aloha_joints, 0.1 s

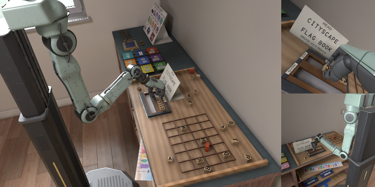R joints -26 -3 117 -16 -80 25, 510 167 885, 0 0 -100, 100 -2 0, 11, tips 19 36 148, 21 78 150, 9 54 76, -13 52 68. Torso joints 704. Base. Camera 280 -1024 1802, 9 81 -58, 98 -19 -12
[-0.453, -0.057, 2.047, -0.281, -1.404, 0.432, 0.09, 0.019, 0.036, 0.148, 0.021, 0.078, 0.150, 0.009, 0.054, 0.076, -0.013, 0.052, 0.068, 0.704, 0.000, 0.000, 0.000]

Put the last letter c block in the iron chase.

[-0.453, -0.058, 2.043, -0.282, -1.400, 0.433, 0.00, 0.020, 0.042, 0.147, 0.021, 0.073, 0.148, 0.009, 0.053, 0.076, -0.013, 0.051, 0.068, 0.704, 0.000, 0.000, 0.000]
